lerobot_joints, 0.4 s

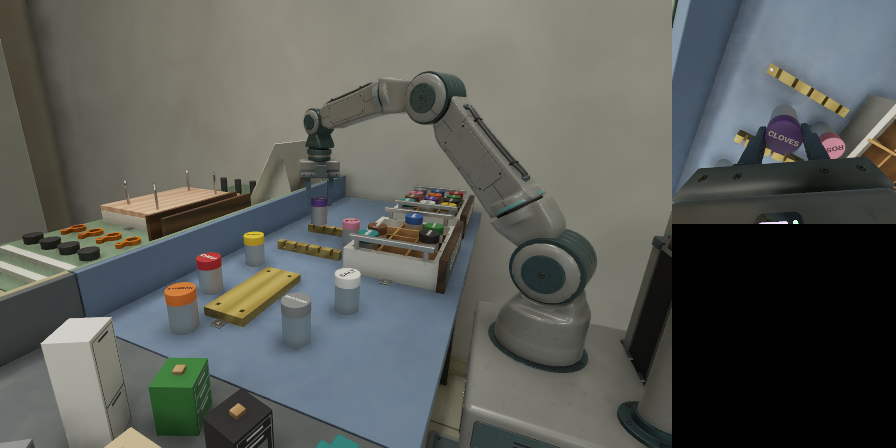R joints 21 37 -1 68 1 75 35, 628 -217 119, 0 0 -100, -83 -55 0, 47. Torso joints 366. Base. Camera 181 673 363, 38 -87 -30, -91 -41 2
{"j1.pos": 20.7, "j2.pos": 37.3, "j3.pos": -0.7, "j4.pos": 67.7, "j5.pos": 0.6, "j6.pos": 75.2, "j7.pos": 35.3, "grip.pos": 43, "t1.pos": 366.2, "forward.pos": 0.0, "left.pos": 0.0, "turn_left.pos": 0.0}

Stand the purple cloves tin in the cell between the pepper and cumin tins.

{"j1.pos": 23.3, "j2.pos": 29.6, "j3.pos": 2.8, "j4.pos": 73.5, "j5.pos": -1.3, "j6.pos": 77.0, "j7.pos": 18.3, "grip.pos": 34, "t1.pos": 366.2, "forward.pos": -0.1, "left.pos": 0.0, "turn_left.pos": 0.0}
